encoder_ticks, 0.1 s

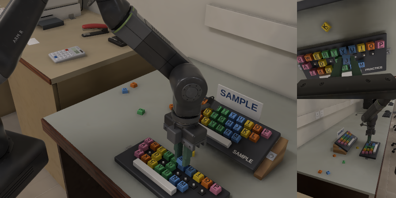R joints 62 51 83 0 46 -29, 247 -499 71, 0 0 -100, -54 -84 0, 20. Torso joints 452. Base. Camera -381 -640 654, 79 30 -53, 35 -94 0
2758,2629,2990,2049,2573,1713,20,452,0,0,2048

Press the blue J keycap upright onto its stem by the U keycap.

2789,2649,2974,2049,2570,1625,0,452,0,0,2048
